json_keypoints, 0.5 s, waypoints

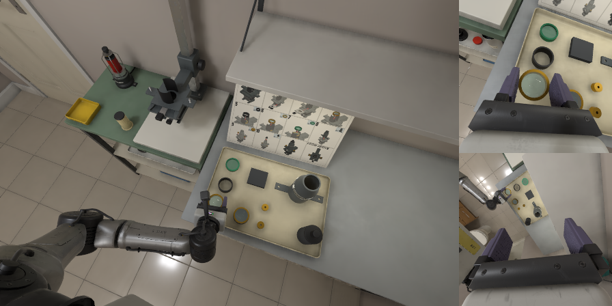R 554 18 711, 6 15 -99, 97 -23 2, 94. L 329 128 79, 77 19 -61, 24 -97 0, 54. Base. Head 24 66. Camera 214 24 817, 37 17 -91, 41 -91 0
{"right": {"points": [546.8, -0.4, 828.9, 498.4, 31.1, 709.3, 609.2, 4.6, 711.8]}, "left": {"points": [237.0, 104.7, 151.8, 338.5, 92.0, 78.9, 320.4, 164.0, 78.9]}, "base": [0.0, 0.0, 0.000], "head": [0.420, 1.152]}

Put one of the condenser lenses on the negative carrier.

{"right": {"points": [547.0, 0.0, 829.1, 498.6, 31.6, 709.4, 609.5, 5.0, 711.9]}, "left": {"points": [332.0, 222.2, 284.0, 431.9, 208.0, 211.6, 420.3, 271.2, 211.8]}}
